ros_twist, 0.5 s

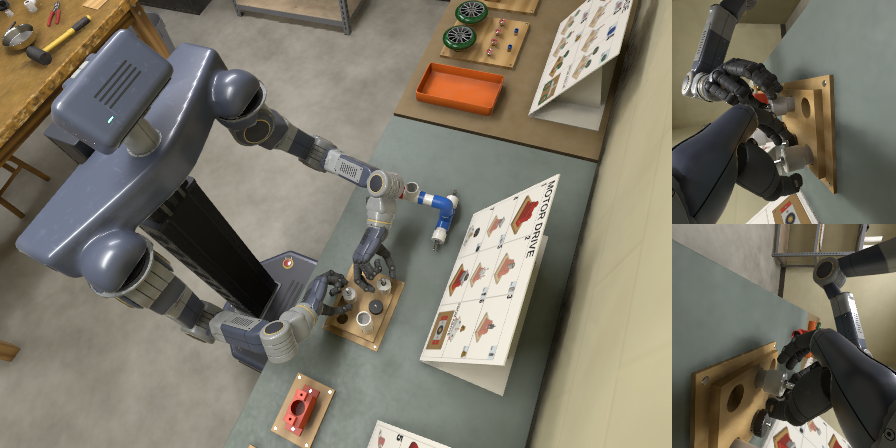R 386 -13 55, 58 48 -66, -63 77 0, 47, tips 15 15 124, 24 78 125, 6 77 125, -10 40 66, -22 39 60. L 455 57 55, 61 -45 -65, 59 81 -1, 47, tips 15 -16 124, 24 -78 125, 7 -78 125, -10 -40 66, -21 -39 60. Base. Camera 677 -275 1072, -34 37 -87, 89 43 -16

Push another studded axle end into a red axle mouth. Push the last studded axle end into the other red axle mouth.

right_twist: {linear: {x: 0.010, y: 0.010, z: -0.013}, angular: {x: 0.00, y: 0.00, z: 0.00}}
right_gripper: {position: 0.048}
right_thumb: {thumb_x: 0.000, thumb_y: 0.000, thumb_z: 0.000}
right_index: {index_x: 0.000, index_y: 0.000, index_z: 0.000}
right_middle: {middle_x: 0.000, middle_y: 0.000, middle_z: 0.000}
right_ring: {ring_x: 0.000, ring_y: 0.000, ring_z: 0.000}
right_little: {little_x: 0.000, little_y: 0.000, little_z: 0.000}
left_twist: {linear: {x: 0.011, y: -0.009, z: -0.014}, angular: {x: 0.01, y: 0.00, z: -0.01}}
left_gripper: {position: 0.047}
left_thumb: {thumb_x: 0.000, thumb_y: 0.000, thumb_z: 0.000}
left_index: {index_x: 0.000, index_y: 0.000, index_z: 0.000}
left_middle: {middle_x: 0.000, middle_y: 0.000, middle_z: 0.000}
left_ring: {ring_x: 0.000, ring_y: 0.000, ring_z: 0.000}
left_little: {little_x: 0.000, little_y: 0.000, little_z: 0.000}
cmd_vel: {linear: {x: 0.000, y: 0.000}, angular: {z: 0.000}}
